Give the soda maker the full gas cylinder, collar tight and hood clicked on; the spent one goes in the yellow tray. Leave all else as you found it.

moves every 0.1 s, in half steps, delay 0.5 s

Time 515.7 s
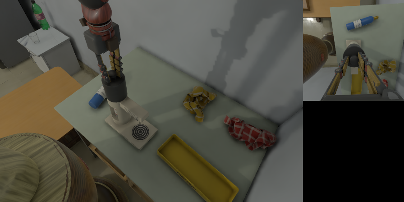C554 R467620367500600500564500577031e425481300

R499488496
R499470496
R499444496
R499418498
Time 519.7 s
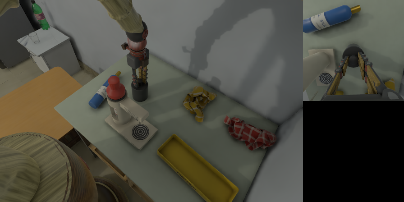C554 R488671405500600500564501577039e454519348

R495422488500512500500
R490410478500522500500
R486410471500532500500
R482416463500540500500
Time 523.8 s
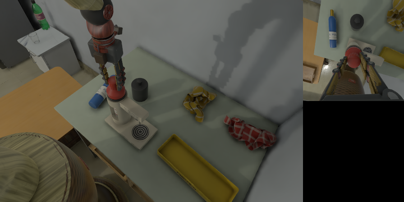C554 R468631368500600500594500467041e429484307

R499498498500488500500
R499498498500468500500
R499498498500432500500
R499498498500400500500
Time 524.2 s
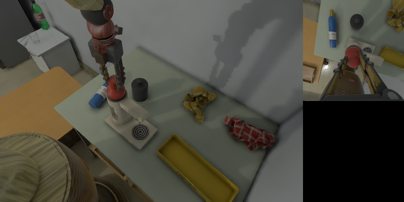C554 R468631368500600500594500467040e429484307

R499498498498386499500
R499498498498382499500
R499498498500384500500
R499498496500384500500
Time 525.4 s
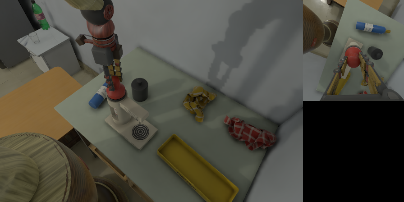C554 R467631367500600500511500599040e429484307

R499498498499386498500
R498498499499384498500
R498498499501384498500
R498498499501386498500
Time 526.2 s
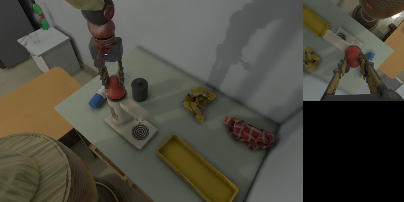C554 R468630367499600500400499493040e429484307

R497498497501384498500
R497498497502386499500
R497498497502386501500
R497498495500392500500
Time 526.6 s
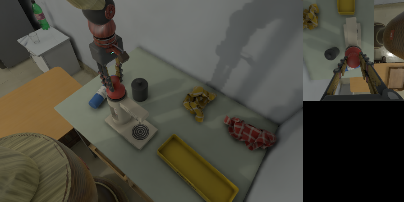C554 R468630367499600500442499419040e429484307

R497498495502432501500
hold
hold
hold
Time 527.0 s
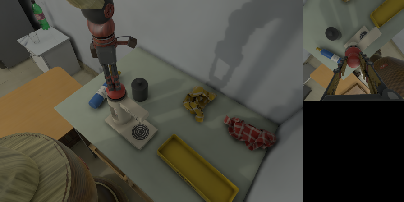C554 R468630368500600499526499403040e429484307

R501496496500500500500
hold
hold
hold
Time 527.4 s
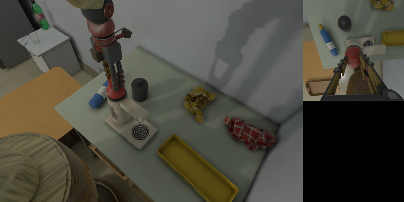C554 R468630368500600500570500429040e429484307

R499498496500502500510
R497498495
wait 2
R497498495502510501500
R499496498502526501500
R501496498500562500500
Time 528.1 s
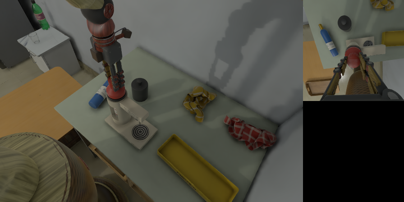C554 R468630368500600500570500429040e429484307

R502498499500598500500
R501498498502614501500
R501496496502616501500
R501496496500616500500
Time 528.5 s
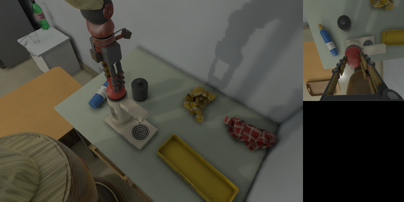C554 R467630367500600500568500427049e429484306

R501498498500616500500
R501498498500616500500
R501496496502618501500
R501496496502618501500
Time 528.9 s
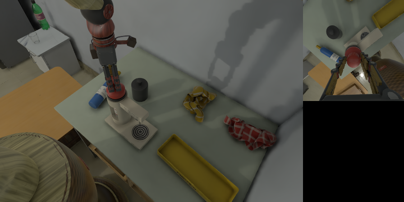C554 R467630368500600500510500400050e429484307

R499496496502616501500
R499498498499616502500
R499498498499616502500
R501498498502616501500
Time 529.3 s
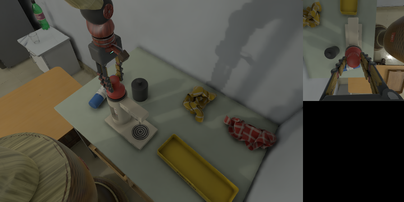C554 R468630368500600500429500429050e429484307

R501496496502616501500
R499496496502618501500
R499496498500618500500
R501496498499616502500
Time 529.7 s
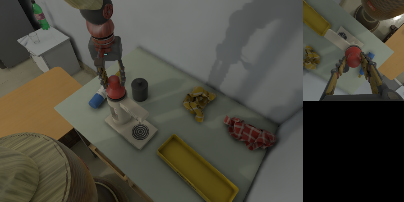C554 R468630367500600500401500511050e429484306

R501496498502616501500
R501498496502616501500
R499498496502608501500
R499496496500568500500
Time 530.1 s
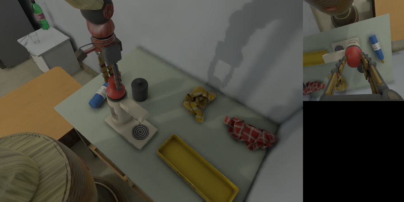C554 R468630367500600500446500584050e429484306

R499496498
hold
hold
R501496496500500500460
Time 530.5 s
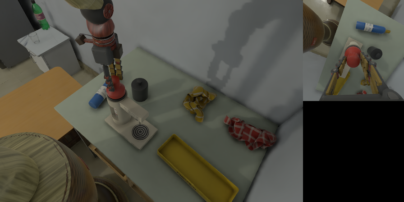C554 R468630367500600500532500595050e429484306

R501496496502500501460
R501496498502500501460
R499498498500498500500
R499498498500486500460
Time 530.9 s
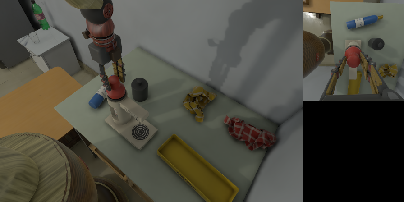C554 R468630367500600499558500581050e429484306

R501498498500468500460
R501498498500434500500
R501496498500400500500
R501496498500386500500
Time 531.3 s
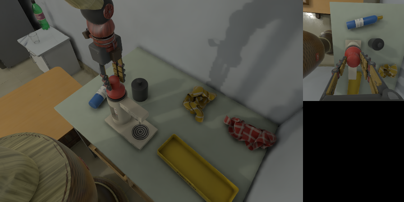C554 R468630367500600500558500581044e429484306

R501496498498384499500
R501496498499384498500
R501496498499384498500
R501496498499384498500
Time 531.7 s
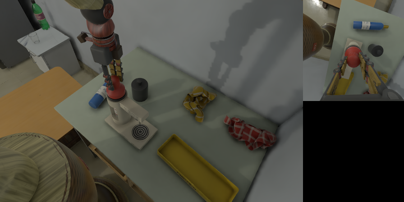C554 R468630367500600500524500597040e429484306

R501496496499384498500
R501498496499384498500
R501498496501384498500
R501498496501384498500
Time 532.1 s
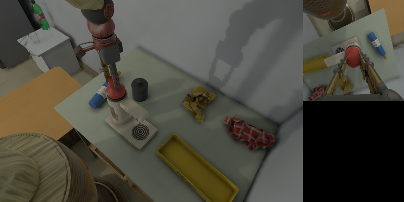C554 R468630367499600500440500580040e429484306

R501498498501384496500
R501498498501384496500
R501498498501384496500
R501498498501384496500
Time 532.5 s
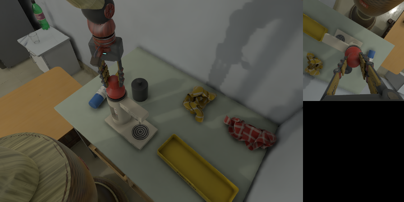C554 R468630367499600500400499505040e429485306

R501498496501384498500
R501498496502384499500
R501498496502384499500
R501498498502384499500
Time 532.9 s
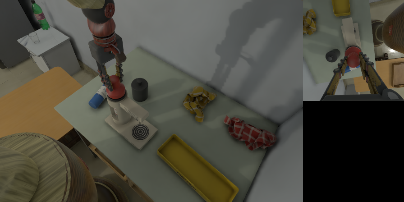C554 R468630367499600499433499426040e429485306

R501498498502392499500
R501498498502432499500
hold
hold
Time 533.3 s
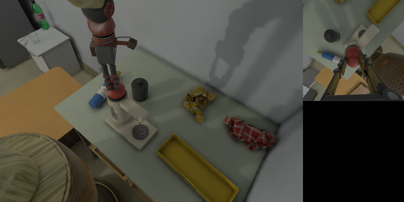C554 R468630367499600499515499401040e429485306

hold
R501498498502500499510
hold
hold
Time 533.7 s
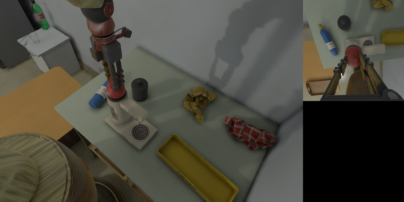C554 R468630367500600499571499429040e429485306

R501498498502502501500
R501498498502510501500
R499496496502526499500
R499496496502562499500
R499496496500598500500
R499496496500614500500
R501498498502616501500
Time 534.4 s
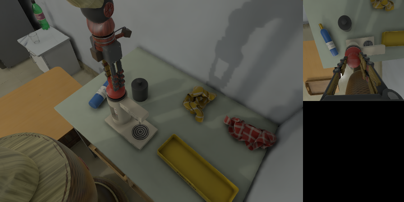C554 R468630368500600499571500429044e429485306

R501498498502616501500
R499496496500618500500
R499496496500618500500
R499496496502616501500
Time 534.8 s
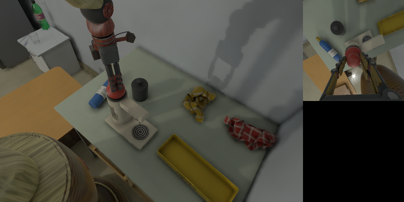C554 R468630367500600500533500405050e429484306

R501496496502616501500
R501496496501616502500
R501498498499616502500
R499498498500616500500
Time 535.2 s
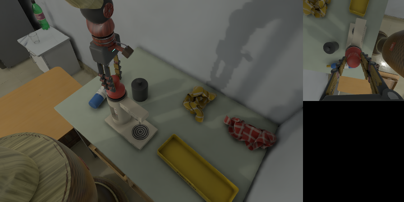C554 R468630367500600500447500415050e428484306

R499496498500616500500
R499496496502618501500
R501498496502618501500
R501498496502616501500
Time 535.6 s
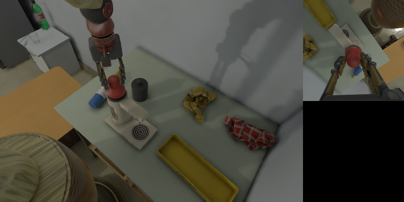C554 R468629367500600500401500488050e428484305

R501496498500616500500
R499496498499616502500e505498510
R499498498502616501500
R501498496502608501500
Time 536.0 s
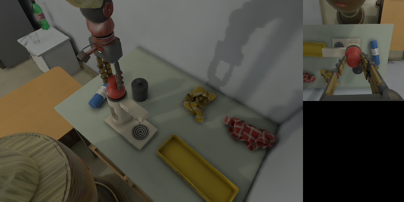C554 R468629367500600500428500570050e428485306

R499498496500568500500
R499496498500524500500
R499496498
hold
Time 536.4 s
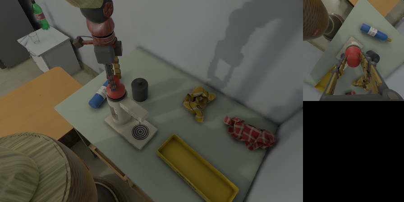C554 R468629367500600499509501600050e429484306

R501496496500500500460
R501496496500500500460
R499498498502498501460
R499498498
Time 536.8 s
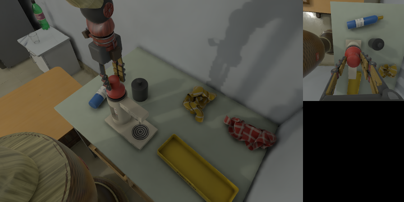C554 R468630367500600499558500581050e429484306

R499496496500498500460
R501496498500488500460
R501496498500468500500
R501496498500434500500
R501496498500402500500
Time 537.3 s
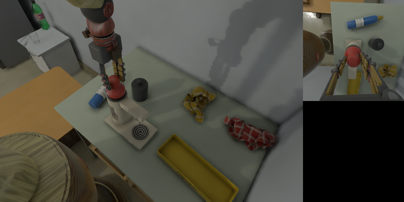C554 R468629367500600500557500582048e429484306

R501496498501386498500
R501496498501384498500
R501496498501384498500
R501496498501384498500
